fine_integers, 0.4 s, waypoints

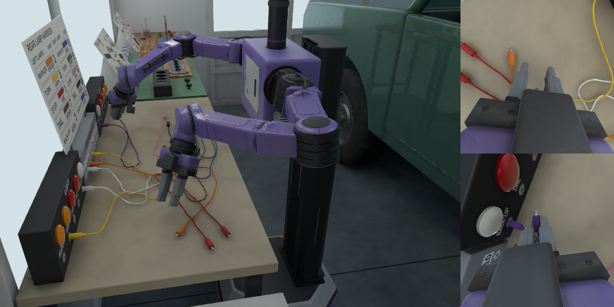R 607 -241 70, 36 -44 -83, -84 -54 -8, 12. L 432 381 70, 34 37 -86, 74 -67 1, 30. Base. Camera 423 1214 626, -16 -87 -46, -98 18 0
60725,-24137,7015,24495,-13751,8077,1218,43193,38112,6992,-26049,-11525,-7074,3048,0,0,0

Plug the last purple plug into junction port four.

59151,-14399,9498,27088,-9616,8573,0,40323,42884,6077,-24937,-13064,-6732,3048,11,0,-2
